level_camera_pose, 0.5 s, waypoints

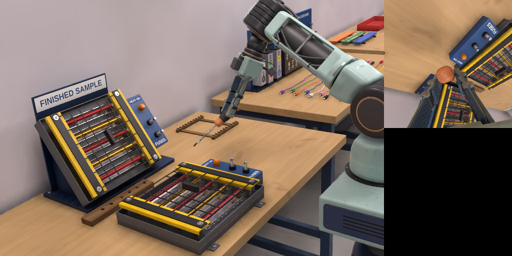R 81 508 1477, -45 89 -12, 26 0 -96, 33. Base. Camera 714, -3 36 93, 100 8 0
R520627619455589488526500404033 B500500500

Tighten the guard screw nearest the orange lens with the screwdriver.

R515618607479595476575500434000
